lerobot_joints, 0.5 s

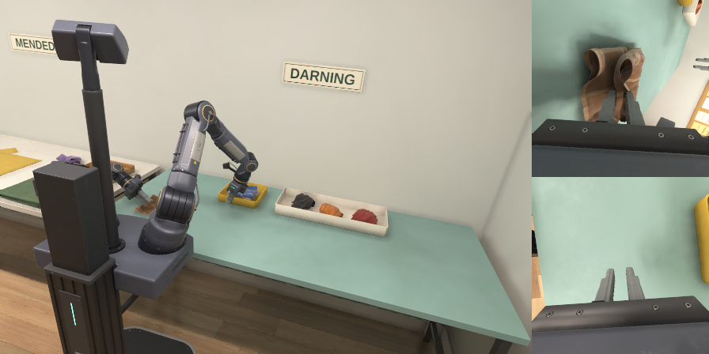R joints -26 46 -60 102 -132 -61 41, 458 -244 141, 3 37 -93, 100 -6 0, 18. L joints 68 93 79 86 -56 74 6, 464 193 38, -6 -83 -56, -5 -55 83, 15. Torso joints 558. Base. Camera -830 -722 861, 89 22 -40, 27 -96 8
{"right_j1.pos": -25.7, "right_j2.pos": 46.0, "right_j3.pos": -59.7, "right_j4.pos": 101.5, "right_j5.pos": -131.6, "right_j6.pos": -61.0, "right_j7.pos": 40.9, "right_grip.pos": 16, "left_j1.pos": 68.1, "left_j2.pos": 93.1, "left_j3.pos": 79.5, "left_j4.pos": 86.3, "left_j5.pos": -55.6, "left_j6.pos": 74.0, "left_j7.pos": 6.0, "left_grip.pos": 14, "t1.pos": 558.1, "forward.pos": 0.0, "left.pos": 0.0, "turn_left.pos": 0.0}

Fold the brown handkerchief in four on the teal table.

{"right_j1.pos": -25.7, "right_j2.pos": 46.0, "right_j3.pos": -59.7, "right_j4.pos": 101.5, "right_j5.pos": -131.5, "right_j6.pos": -61.0, "right_j7.pos": 40.9, "right_grip.pos": 16, "left_j1.pos": 69.0, "left_j2.pos": 91.0, "left_j3.pos": 80.7, "left_j4.pos": 85.3, "left_j5.pos": -53.6, "left_j6.pos": 76.5, "left_j7.pos": 5.0, "left_grip.pos": 14, "t1.pos": 558.0, "forward.pos": 0.0, "left.pos": 0.0, "turn_left.pos": 0.0}
